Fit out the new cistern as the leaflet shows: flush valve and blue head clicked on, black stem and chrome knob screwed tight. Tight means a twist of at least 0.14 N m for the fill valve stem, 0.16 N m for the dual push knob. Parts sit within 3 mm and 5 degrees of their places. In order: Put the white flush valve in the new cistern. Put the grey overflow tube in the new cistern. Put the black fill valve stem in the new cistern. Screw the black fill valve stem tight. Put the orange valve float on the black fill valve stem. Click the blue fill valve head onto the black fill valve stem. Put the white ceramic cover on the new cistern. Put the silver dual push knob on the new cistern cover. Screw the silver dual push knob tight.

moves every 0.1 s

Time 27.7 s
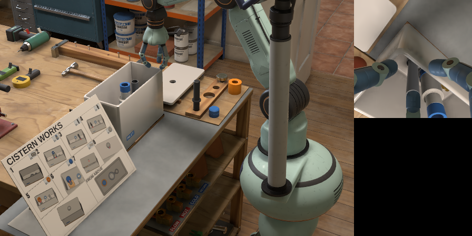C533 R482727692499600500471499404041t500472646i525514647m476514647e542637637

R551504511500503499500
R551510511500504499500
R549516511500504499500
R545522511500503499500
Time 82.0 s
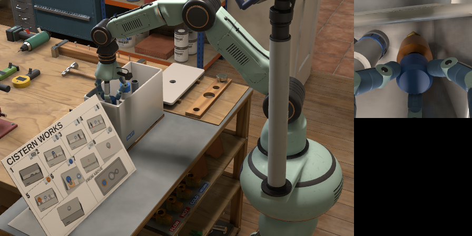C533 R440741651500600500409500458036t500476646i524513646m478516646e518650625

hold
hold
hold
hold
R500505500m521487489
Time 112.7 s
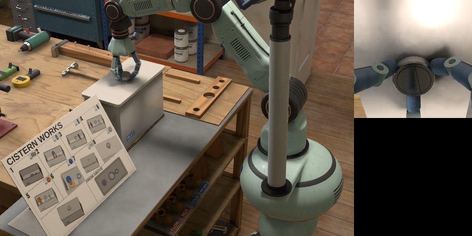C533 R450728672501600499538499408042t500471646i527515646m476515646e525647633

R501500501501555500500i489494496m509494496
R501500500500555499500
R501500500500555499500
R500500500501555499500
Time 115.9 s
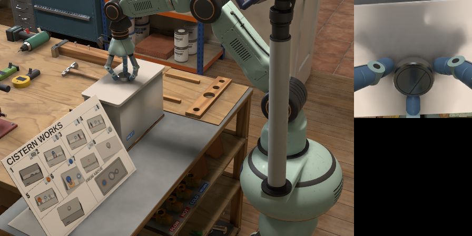C533 R451728671501600499582500557050t500467646i529517646m472516646e525647633

R500500500499445501500
R501500500499445500500t500499500
R500500500499445500500
R500500500499445501500
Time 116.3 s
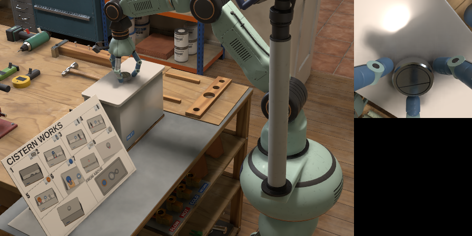C533 R451728671501600499514501599052t500466646i529517646m470517646e525647633

R500500500499445501500
R500500500499445500500
R500500500499444500500
R500500500499445500500
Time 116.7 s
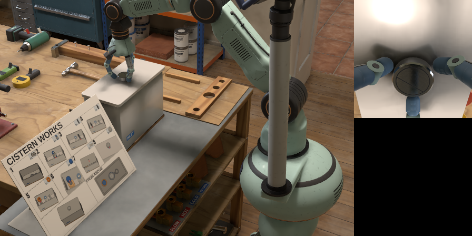C533 R451728671501600499437502578052t500466646i529517646m470517646e525647633

R500500500499445501500
R500500500499444501500
R500500500499444500500
R500500500500445500500
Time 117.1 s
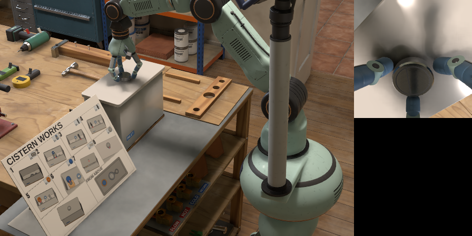C533 R451728671501600499400501506052t500466646i529517646m470517646e525647633

R500500500500445501500
R500500500499444501500
R500500500499445500500
R500500500499445500500
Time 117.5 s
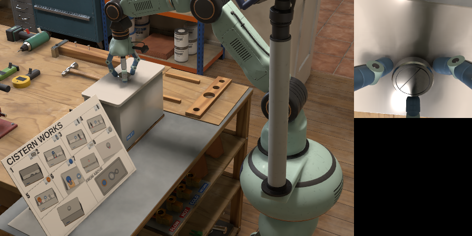C533 R451728672501600499428500430052t500466646i529517646m470517646e525647633

R500500500499445500500
R500500500500445500500
R500500500500445501500
R500500500499445501500
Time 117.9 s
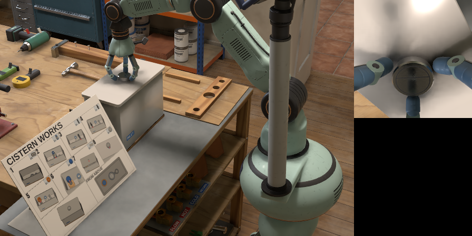C533 R451728671501600499503499400052t500466646i529517646m470517646e525646633

R500500500499445500500t500504500i496498500m504498500
R500500500499445500500
R500500500499448500500
R500500500500468501500t500504500i496498500m504498500
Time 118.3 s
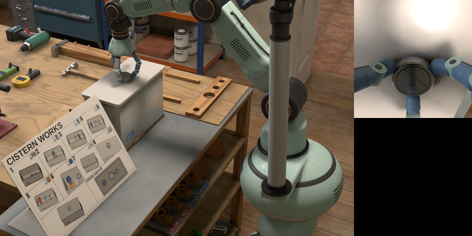C533 R451728672501600499571498430046t500469646i527516646m473516646e525647633

R500500500500488501500t500500501i499499500m501499500
R500500500500498500500t500503499i495497498m505497498
Rt500507498i492494497m509495497
R500500500500504500500t500509497i490493496m511494496
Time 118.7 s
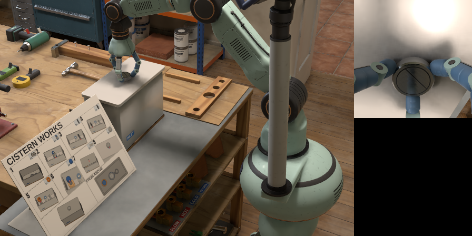C533 R451729672501600499574499433043t500470646i526515646m474515646e525647633

R500500500500523500500
R500500500501544500500
R500500500501553499500
R500500500501555499500
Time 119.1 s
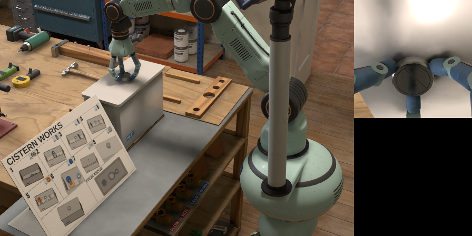C533 R451729672501600499519499402043t500470646i526514646m475515646e525647633

R500500500501556500500
R500500500501555500500
R500500500500555500500
R500500500500556499500
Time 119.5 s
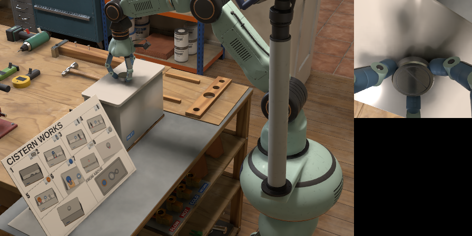C533 R451729672501600499441499419043t500470646i526514646m475515646e525647633

R500500500501556499500i489496496
R500500500501556499500
R500500500501556500500m508493497
R500500500501555500500
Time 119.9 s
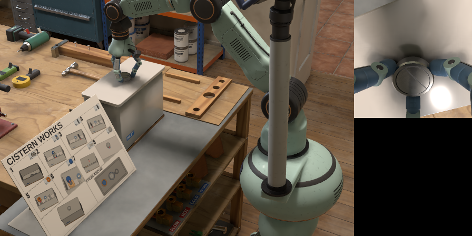C533 R451729672501600499401501489043t500470646i525515646m475514646e525647633

R500500499501555500500
R500500500500555499500
R500500500500555499500
R500500500501556500500t500508497i491495497m510494496
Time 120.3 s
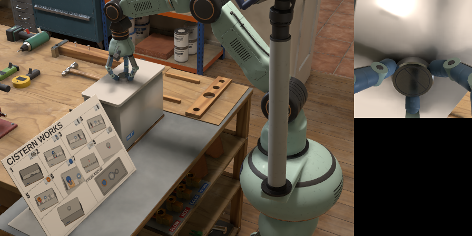C533 R451729672501600499425502566043t500470646i525515646m474514646e525647633

R500500500501555500500
R500500500501556500500
R500500500501556499500
R500499499500556499500
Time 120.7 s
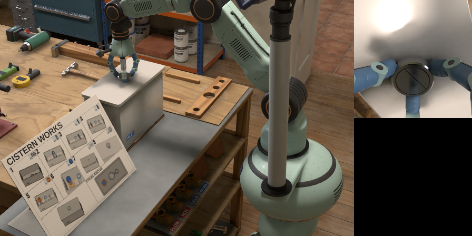C533 R451729672501600499498501600043t500470646i525515646m475514646e525647633

R500500500500555500500
R500500500501556500500
R500499499501555499500
R499500500501556499500
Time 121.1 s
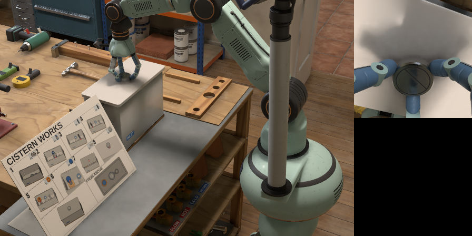C533 R451729672501600499572500569043t500471646i525515646m475515646e525647633

R500500500501556500500
R500499500501556500500
R500500500501555500500
R500500500501552499500t500506498i493496498m507495497
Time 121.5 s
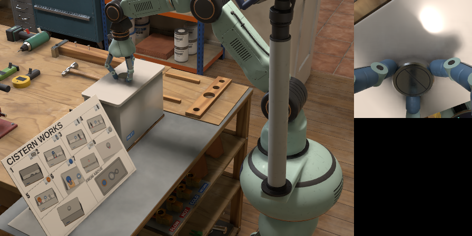C533 R451729672501600499600499494043t500471646i525515646m474515646e525647633

R500499500500533499500t500502499i498498499m503498499
R500500500500509500500t500499500i501501500m499501500
R500500500500480501500t500497500i503502500m497501500
R500499500499457500500t500497500
